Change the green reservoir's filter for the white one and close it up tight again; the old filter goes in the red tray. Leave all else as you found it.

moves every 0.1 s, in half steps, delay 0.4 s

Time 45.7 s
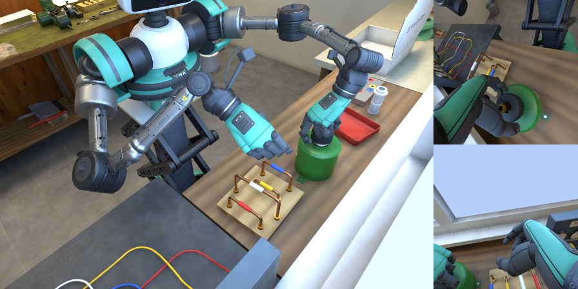C544 R529610362562575524537500407016t515525624i516570625m506543575r490541566l479539559e422624357 L564635397526597504595474515070t515496625i523410625m506410626r490460566l479461560e554588475

L500500500501516498500
L502500501
hold
hold
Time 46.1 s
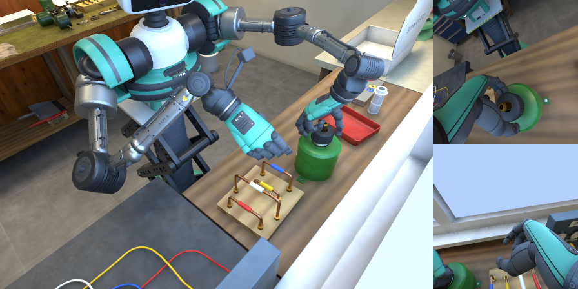C544 R529610362562575525537500407016t515525624i516570625m506543575r490541566l479539559e422624357 L564635397523597488586474456070t515496625i523410625m506410626r490460566l479461560e550588467

hold
L500498500t500498500i500503500m500503500
Lt500492500i500508500m500508500
Lt500489500i500512500m500512500
Lt500497500i500502500m500502499
Lt501483498i500506499m500506498r500500498l500499498
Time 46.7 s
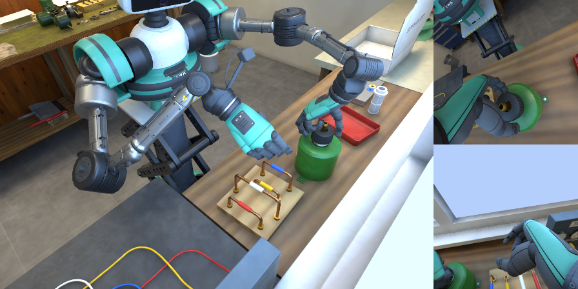C544 R529610362562575525537500407016t515525624i516570625m506543575r490541566l479539559e422624357 L565635397523597488585474454070t515496625i523410625m506410626r490460566l479461560e549588466

Lt502466493i499515498m500513496r500500497l501500497
L497500500500496500500t504454486i498522496m500520494l501499497
L497498500500476500500t504457487m500518495r500500497l501499497
L496498499500452500500t504455485i498525495m499522494r500500497
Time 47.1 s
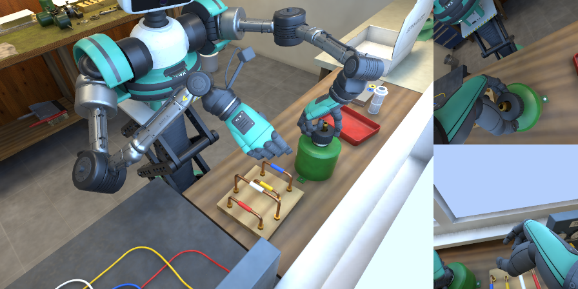C544 R529610362562575525537500407016t515525624i516570625m506543575r490541566l479539559e422624357 L565635397523597488585474454057t515490625i523417625m506418625r490460566l479461560e549588466

L497498498498418499500t504459488i498522496m499520495l500500498e518498532
L497498498498394499500t504464490i498519497m500517496r500500497l500500498
L498498496498380499500t503470493i499515498m500513497l500500498
L498498496498376499500t503476496i499512499m500510499r500499497l500499498e527494568
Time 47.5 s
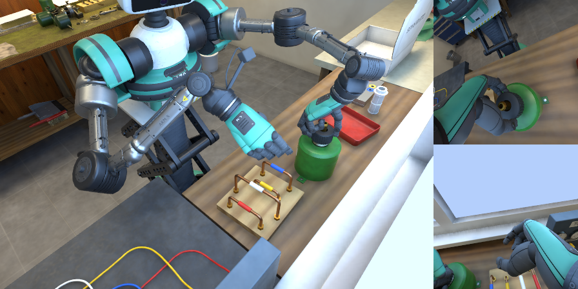C544 R529610362562575525537500407016t515525624i516570625m506543575r490541566l479539559e422624357 L565635397524597491589474462052t515487624i524419625m506420624r490460562l479460556e549588466

L499498494498376499500t504480497i499509499m500507499l500499498
L500498497498376499500t504483498i499508499m500506499
L500498497498376499500t504484498i499507499m500505499r499499499l500499499e514478560
L500498497498376499500t504481498i499509500m500507499l500499499
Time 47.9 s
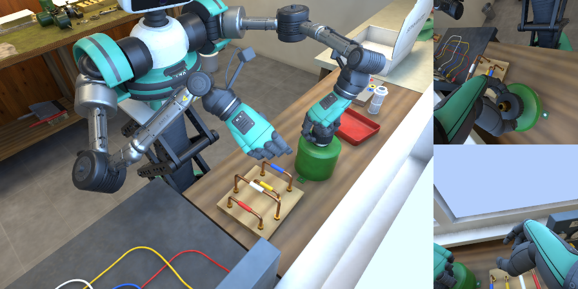C544 R529610362562575525537500407016t515525624i516570625m506543575r490541566l479539559e422624357 L565635397525597509592474529053t514488624i524420625m506421624r490460559l479460553e553588474

L498496499498378499500t504472495i499513499m500511498r500499499
L498496499497378500500t505467493i499515498m500513497r500498499e499464527
L498496499499376502500t506465492i499516497
L497496500500376500500t507466493
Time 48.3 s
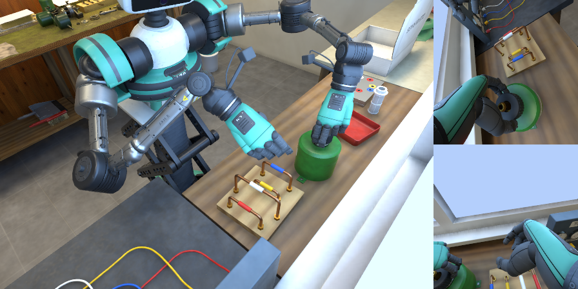C544 R530610362561575525537500407016t515525624i516570625m506543575r490541566l479539559e422624357 L565635397511596524539473588054t514489624i523420625m506421625r490459557l478459552e557586486

L497496500500376500500t507468494i499515498e487462482
L497496500500378500500t507470494
L496496499500378500500t507472494i499514498m501512497e480466458
L496498499502376501500t507474495i499513498m501511497
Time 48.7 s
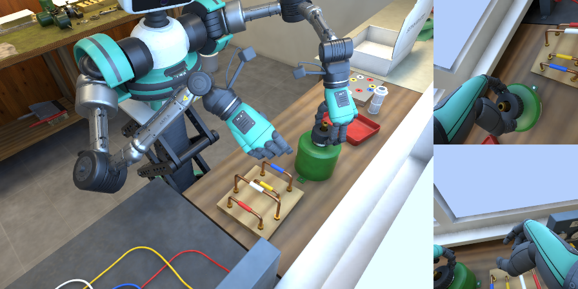C544 R530610362561575525537500407016t515525624i516570625m506543575r490541566l479539559e422624357 L566635397489597523460474588052t513488624i523420625m505421625r490457556l478458551e557579492

L493498499502376501500t506476496m500511498
L493498499500376500500e478492441
L493498499500376500500t506477496m500511498
L494498501499376502500t506477496m501512497e476500440
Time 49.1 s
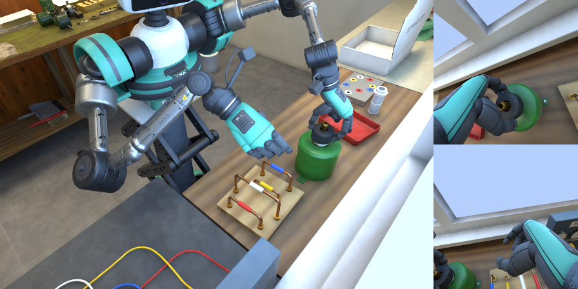C544 R529610362561575524537500407016t515525624i516570625m506543575r490541566l479539559e422624357 L566635398476597508408475530053t514487624i524419625m506420625r490457556l478458551e554573488

L494500498499378502500t505475495i499516498m501513497
L494500498500382500500t504473495i498517498m500514497
L494500498502400501500t504472494i498518497m500515496
L497500498502424501500t503472494e487512472
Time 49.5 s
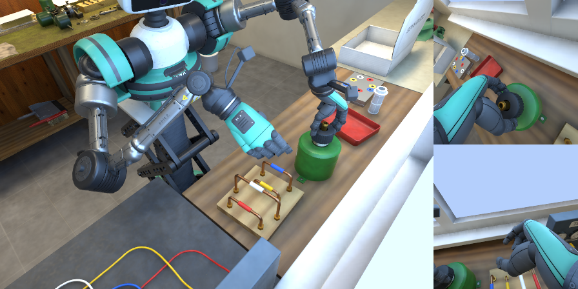C544 R529610362562575524537500407016t515525624i516570625m506543575r490541566l479539559e422624357 L565634398478597487417474451052t516486624i523418625m505420625r490457556l478458551e550571478

L498500499500458500500
hold
Lt501473495i499518498
hold
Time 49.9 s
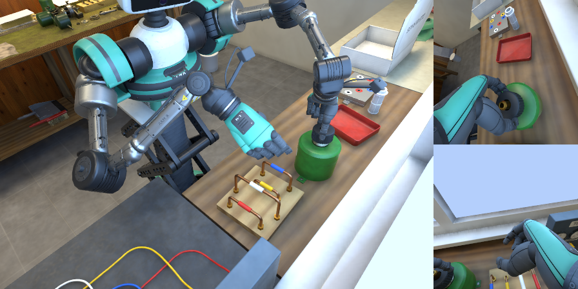C544 R529610362562575524537500407016t515525624i516570625m506543575r490541566l479539559e422624357 L565634398493597475472474408052t518486624i523418625m505420625r490457556l478458551e547574469

Lt500474495i499517498m500513497
Lt500487498i499509499m500507498
Lt501500500i499500500m500501500
Lt501501500i500499500m500499500
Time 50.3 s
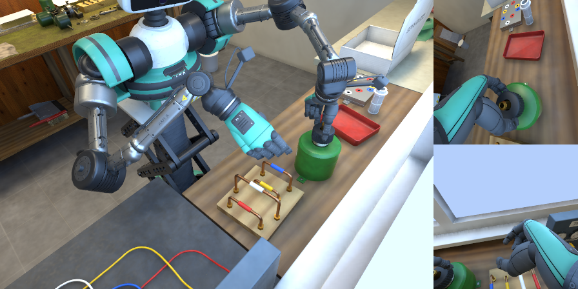C544 R529610362562575525537500407016t515525624i516570625m506543575r490541566l479539559e422624358 L565634398496597475483474405052t517486624i523418625m506420625r490457556l478458551e546574467

Lt501501500i500499500m500499500
Lt501501500i500498500m500498500
Lt500502500i500498500m500498500
Lt499509500i500492500m500492500r500502503l501502502
Lt498508500i500493500m501492500r500503504l500501503
